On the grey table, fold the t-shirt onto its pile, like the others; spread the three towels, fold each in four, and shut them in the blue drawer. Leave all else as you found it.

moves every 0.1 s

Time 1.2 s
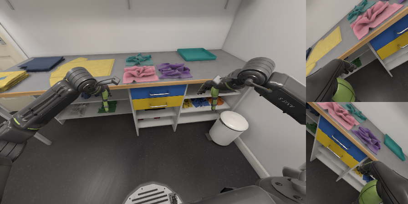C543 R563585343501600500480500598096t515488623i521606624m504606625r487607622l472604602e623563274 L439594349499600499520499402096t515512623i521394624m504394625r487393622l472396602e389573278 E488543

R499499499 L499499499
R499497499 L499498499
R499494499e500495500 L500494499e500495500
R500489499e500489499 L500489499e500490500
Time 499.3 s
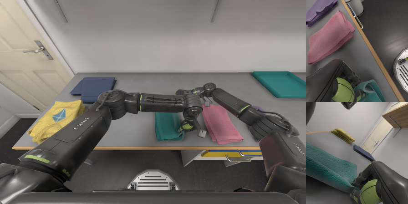C549 R533631357457590500411457514003t516531624i521549625m503549627r487547622l473549610e601583289 L538631310457590500410458486005t516473624i521454624m504454625r487453622l472451610e461572309 E500549

R500501499
hold
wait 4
L498499499
hold
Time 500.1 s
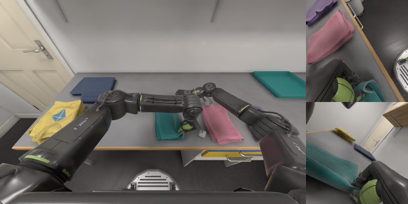C549 R533631357458591500410458514003t516531624i521549625m503549627r487547622l473549610e601583289 L538631310457590500410458486005t516473624i521454624m504454625r487453622l472451610e461572309 E500549

hold
hold
Rt504539480i497478488m502488492r500502500l499503500 L499499499500500499500t504458481i497518490m501508495r500498500l500498500
Rt502520493i499496497m501504498r500508500l497513501 Lt501476492i499498500m500493499r500492500l498490501
Rt499495500i500518501m500523501r498525500l497523501 Lt499500499i500477503m499479501r498473502l499478501
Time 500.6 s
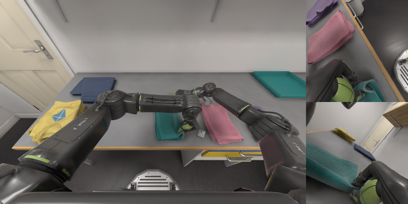C549 R533631357458591500410458514004t516532623i521551626m505552626r487550622l472552610e601583289 L538631311458591500410459486006t516472624i521452625m507452625r487450622l472448610e460572309 E500549

Rt499485501i500523500m499523499r499526500l501526499 Lt499510501i500472501m499472502r499474500l500476500
R499499499500500499500t499481501i499522499m500520498r501519500 L500499499500500499500t499516501i500475498m498477499r501482499
Rt499486501i499515499m500510498r502509499 Li500486498m499487499r502492498l501492499
R499498499500500499500t500496500i500506500m500504500 L499499500500500499500t500504500i500496499m499496499l501495499
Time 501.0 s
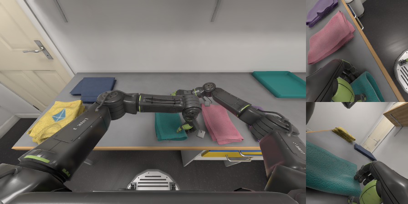C549 R533631357459591500410459514044t515517624i521575625m504576625r487575622l472578609e600583289 L538631310459591500410459486045t515482624i521423625m504423625r487425622l472424610e460573309 E500549

R500498499i500501500l500501500 L500498499500500499500m500500501
R502498499500500498500t500502500m500499500 L502498499500500498500
R504498499500500497500i500499500m500499500 L504498499500500497500i500501501
R505497499501500497500 L505498499500500497500
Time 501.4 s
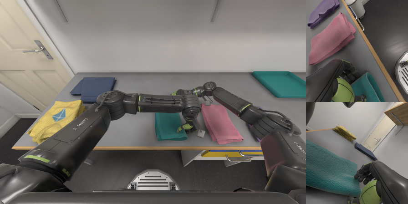C549 R535631357461592500409461514044t515517624i521577625m504576625r488577621l472579609e601582289 L539631311461592500409462486045t515483624i521423625m504423626r488423621l472421609e460573309 E500549

R507497499500500497500 L507497499500500497500
R508497499500500497500 L508497499
R508496499500500497500 L508496499500500497500
R507493499500500496500 L506494499500500495500
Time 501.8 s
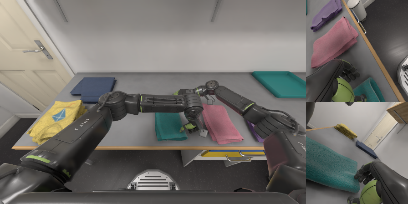C549 R538630357465594500407465514044t515517624i521576625m504576625r488577621l472579609e603580289 L543630310465594500407465486045t515483624i521424626m504423626r488423621l472421609e461573309 E500549

R505490499500500494500 L505491499500500494500
R504486499500500493500 L504486499501500494500
R503482499500500493500 L503482499501500493500
R503479498500500494500e505482502 L503479499500500493500
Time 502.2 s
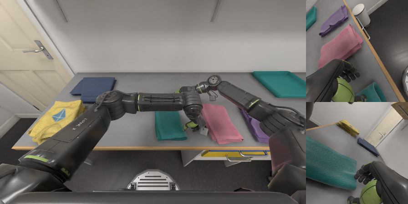C549 R541625357474597500404474514044t515517624i521576625m504576625r488577621l472579609e605575289 L546625310474597500404474486045t515483624i521424626m504423626r488423621l472421609e459573310 E500549

R503478498500500495500 L502478499500500494500
R503478499500500495500 L502479500500500495500e496487504
R501482499500500495500 L502482499500500496500e497481505
R500489499 L501489499e498487503
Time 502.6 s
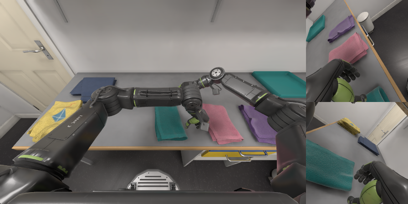C549 R543617357482598500403482514044t515517624i521576625m504576625r488577621l472579609e606568290 L547617311482598500403482486045t515483624i521424626m504423626r488423621l472421609e456568311 E500549

L499495499500500499500
R499498499 L499499499
hold
hold
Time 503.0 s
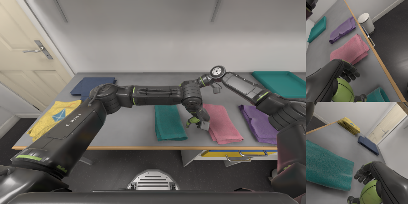C549 R543616357482598500403482514044t515517624i521576625m504576625r488577621l472579609e607568290 L548616311483598500402483486045t515483624i521424626m504423626r488423621l472421609e456567312 E500549

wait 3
R498498498
hold
R499499499
hold
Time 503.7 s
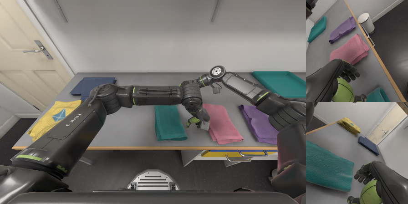C549 R543616357482598500403482514044t515517624i521576625m504576625r488577621l472579609e607568290 L548616311483598500402483486045t515483624i521424626m504423626r488423621l472421609e456567312 E500549

R500498498500502499500t500496500i500504500m500504500r500504500l500504500 L493498500500498499500
R502497497500506499500 L483497502500494499500
R503497496500510500500 L474496505501491499500
R504497494500511500500 L470495506501490498500
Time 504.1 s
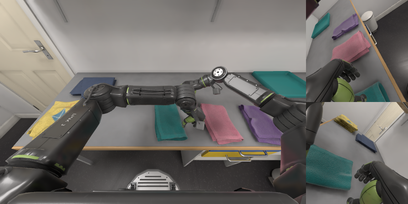C549 R544615356483599501404483523051t515514624i521580625m504580625r488580621l472582609e609567287 L541615312484599499404484478045t515483624i521424626m504423626r488423621l472421609e449567312 E500549

R504497494500512499500 L467495506500489498500
R505498494501514499500 L465496507500488498500
R505498493501515499500 L463496507501488498500
R505498493500515499500 L461496507501487498500
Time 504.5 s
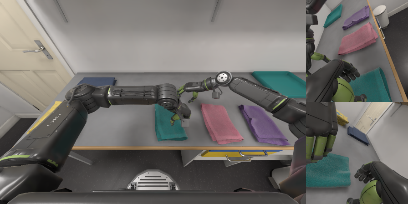C549 R546615354485599505411484542051t515514624i521580625m504580625r488580621l472583609e615565281 L527614315488599498408488462045t515483624i521424626m504423626r488423621l472421609e434568312 E500549

R504497493500516499500 L459496508501486497500e460498493
R504498493500517499500 L457496509500485497500
R504499493500517499500 L456497509500485497500
R504499492500517499500 L456498509501485498500
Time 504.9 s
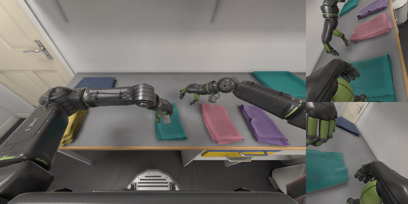C549 R549614352488599509424485563051t515514624i521580625m504580625r488580621l472583609e620562275 L509612319493600496419492442045t515483624i521424626m504423626r488423621l472421609e415568308 E500549

R504499492500518500500 L455498509501484498500
R503499492502518500500e506495490 L454498509501484498500
R503500491504518501500 L454499509501484499500
R502500491506517502500 L455499509501484500500
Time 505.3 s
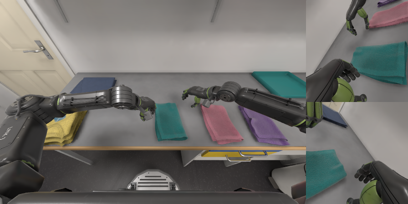C549 R551615349491598515443483580051t515514624i521580625m504580625r488580621l472583609e623561270 L489612324497600497436496424045t515483624i521424626m504423626r488423621l472421609e398569298 E500549

R503502491506516502500 L456499508501484500500
R503502492507516503500 L456499508501484500500
R502502493507516503500 L458499508501484500500e473494476
R502502493506515502500 L459499509501485499500e477493476
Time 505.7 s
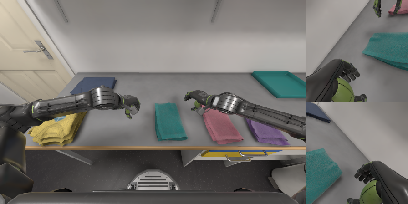C548 R552616346492596527465472589051t515514624i521580625m504580625r488580621l472583609e625565265 L470612328498600498457497410045t515483624i521424626m504423626r488423621l472421609e385567288 E500549

R502502493506515502500 L462499508501486499500e481493478
R501503493506514502500 L464500507501486500500
R501502494505513502500 L466499507501487500500
R501502494505512502500 L468499506501488500500
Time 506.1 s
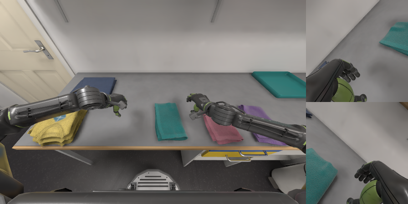C548 R553617344496593536486464592051t515514624i521580625m504580625r488580621l472583609e624569264 L454612332500600499476499403045t515483624i521424626m504423626r488423621l472421609e377565278 E500549

R500503494505511501500 L471499505501489500500
R500502495504510501500 L474499505501490500500
R500501496503507501500 L481499504500493500500
L491499501500497500500
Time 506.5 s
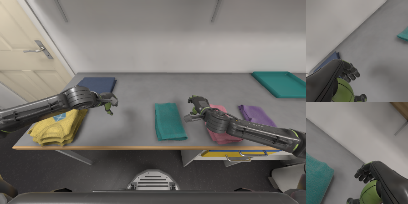C548 R554618342500591542500458591051t515514624i521580625m504580625r488580621l472583609e623574265 L443612335500600500491500400045t515483624i521424626m504423626r488423621l472421609e373563272 E500549

R500500499
hold
hold
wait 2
R501499499 L501499499
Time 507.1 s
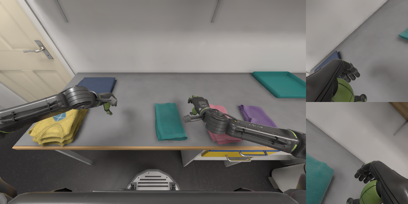C548 R554618342500591542500458591051t515514624i521580625m504580625r488580621l472583609e622574265 L443612335500600500491500400045t515483624i521424626m504423626r488423621l472421609e373563271 E500549

hold
R501500499
hold
hold
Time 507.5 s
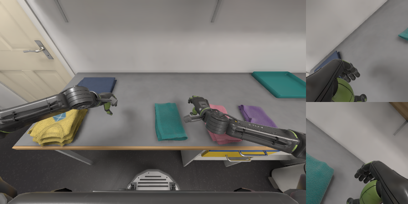C548 R554618342500591542500458591051t515514624i521580625m504580625r488580621l472583609e623574265 L443612335500600500491500400045t515483624i521424626m504423626r488423621l472421609e373563272 E500549

hold
B497497500
B491491500
B485484500
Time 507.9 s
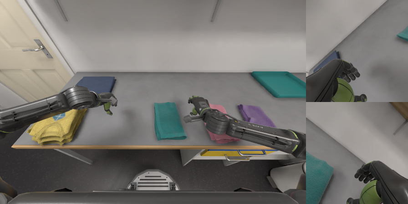C549 R554618341500591542500458591051t515514624i521580625m504580625r488580621l472583609e623574265 L443612334501600500491500400045t515483624i521424626m504423626r488423621l472421609e374563271 E500549

B479478500
B474473500
B469468500
B464463500
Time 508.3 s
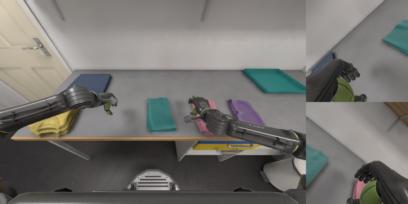C549 R554618341500591542500458591051t515514624i521580625m504580625r488580621l472583609e621574266 L443612334500600500491500400045t515483624i521424626m504423626r488423621l472421609e372563273 E500549

B460459499
B458456499
B456454500
B454452500
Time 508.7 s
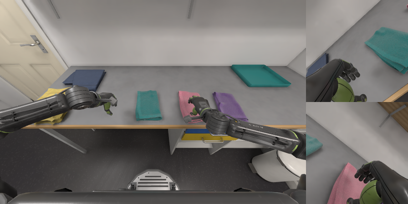C549 R554618342500591542500458591051t515514624i521580625m504580625r488580621l472583609e620574267 L443612334500600500491500400045t515483624i521424626m504423626r488423621l472421609e371563274 E500549

B452450500
B452450500
B453451500
R500499500 B454453499
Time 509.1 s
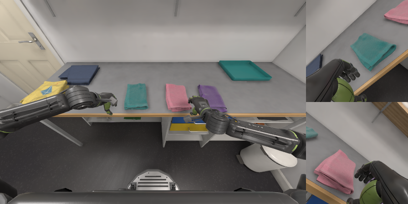C548 R554618342500591543500457591051t515514624i521580625m504580625r488580621l472583609e620574268 L443612335500600500491500400045t515483624i521424626m504423626r488423621l472421609e370563274 E500549

B456455499
B460458500
B463461500
L499500501 B467465500
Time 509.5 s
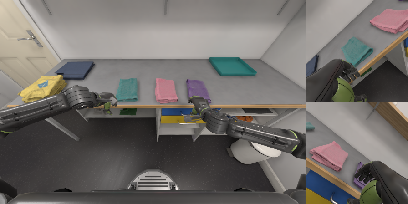C548 R554618342500590543500457590051t515514624i521580625m504580625r488580621l472583609e620574267 L443612335500600500491500400045t515483624i521424626m504423626r488423621l472421609e371564274 E500549

B472471500
B477476500
B483482500
B489488500
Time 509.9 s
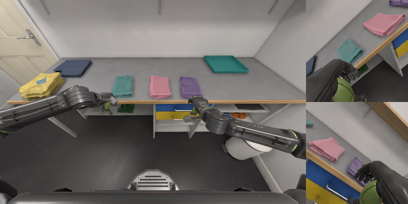C548 R554618342500590543500457590051t515514624i521580625m504580625r488580621l472583609e621574267 L443612335500600500491500400045t515483624i521424626m504423626r488423621l472421609e372564273 E500549

B495495500
hold
hold
hold
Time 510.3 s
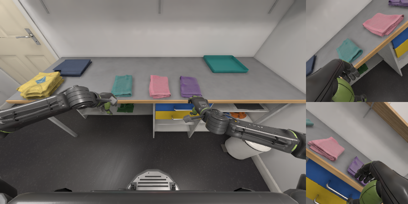C549 R554618342500591542500458591051t515514624i521580625m504580625r488580621l472583609e623574265 L443612335500600500491500400045t515483624i521424626m504423626r488423621l472421609e374564271 E500549

hold
hold
R501506496504500500500
R501514495507500500500
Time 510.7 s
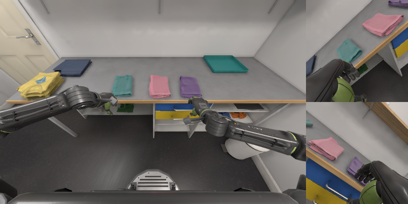C548 R554620341500589546500454589051t515514624i521580625m504580625r488581621l472583609e622575265 L443612335500600500491500400045t515483624i521424626m504423626r488423621l472421609e373564272 E500549

R502519495509500500500
R502521494511500500500
R502523494512500500500
R502524496513500500500
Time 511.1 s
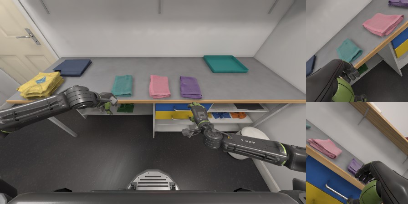C548 R555630340500580560500440580051t515514624i521580625m504580625r488581621l472583609e622582260 L443612335500600500491500400045t515483624i521424626m504423626r488423621l472421609e373564272 E500549

R502526497514500500500
R502527497514500500500e491520497
R503527498514500500500
R503527501514500500500
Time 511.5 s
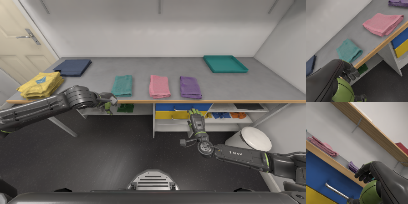C548 R556642340500566575500425566051t515514624i521580625m504580625r488581621l472583609e618591259 L443612335500600500491500400045t515483624i521424626m504423626r488423621l472421609e373564272 E500549

R503527505513500500500
R503525509513500500500
R502523512512500500500
R502521513510500500500
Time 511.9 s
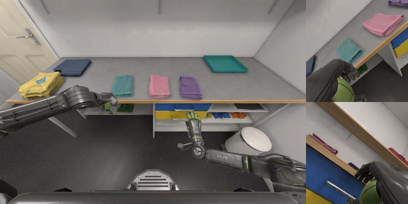C548 R557653345499550586500414550051t515514624i521580625m504580625r488581621l472583609e610602260 L443612335500600500491500400045t515483624i521424626m504423626r488423621l472421609e373564272 E500549

R502519514509500500500
R502516512508501500500
R502508507505501500500
hold
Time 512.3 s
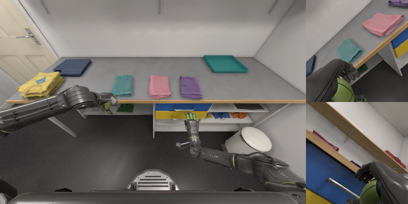C549 R558658349500542591500409542051t515514624i521580625m504580625r488581621l472583609e602608263 L443612335500600500491500400045t515483624i521424626m504423626r488423621l472421609e373564272 E500549

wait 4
R500499500
hold
hold
hold
